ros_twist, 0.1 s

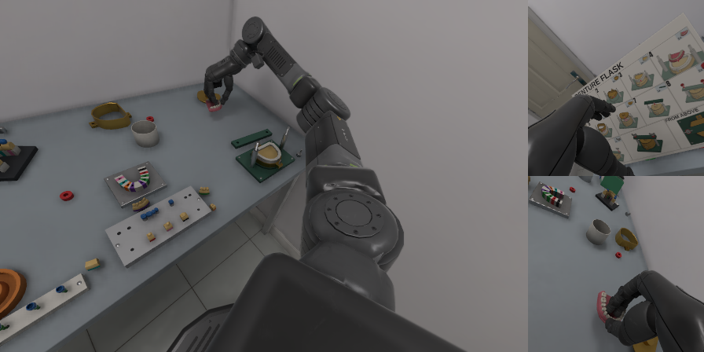R 536 -560 830, 0 0 -100, 70 71 0, 6, tips 14 33 124, 23 53 125, 7 55 125, -10 42 56, -22 42 51. L 398 362 970, 34 0 -94, -94 0 -34, 96, tips 15 12 123, 21 -106 124, 4 -106 125, -13 -107 122, -28 -104 102. Base. Head -60 43. Camera 154 -72 1201, 19 -63 -75, -84 -50 21

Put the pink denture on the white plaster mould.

right_twist: {linear: {x: -0.045, y: 0.005, z: 0.006}, angular: {x: -0.34, y: -0.08, z: -0.27}}
right_gripper: {position: 0.000}
right_thumb: {thumb_x: 0.000, thumb_y: 0.000, thumb_z: 0.000}
right_index: {index_x: 0.000, index_y: 0.000, index_z: 0.000}
right_middle: {middle_x: 0.000, middle_y: 0.000, middle_z: 0.000}
right_ring: {ring_x: 0.000, ring_y: 0.000, ring_z: 0.000}
right_little: {little_x: 0.000, little_y: 0.000, little_z: 0.000}
left_twist: {linear: {x: 0.004, y: 0.000, z: -0.002}, angular: {x: 0.00, y: 0.00, z: 0.00}}
left_gripper: {position: 0.096}
left_thumb: {thumb_x: 0.000, thumb_y: 0.000, thumb_z: 0.000}
left_index: {index_x: 0.000, index_y: 0.000, index_z: 0.000}
left_middle: {middle_x: 0.000, middle_y: 0.000, middle_z: 0.000}
left_ring: {ring_x: 0.000, ring_y: 0.000, ring_z: 0.000}
left_little: {little_x: 0.000, little_y: 0.000, little_z: 0.000}
cmd_vel: {linear: {x: 0.000, y: 0.000}, angular: {z: 0.00}}
head: {pan: 0.00, tilt: 0.00}
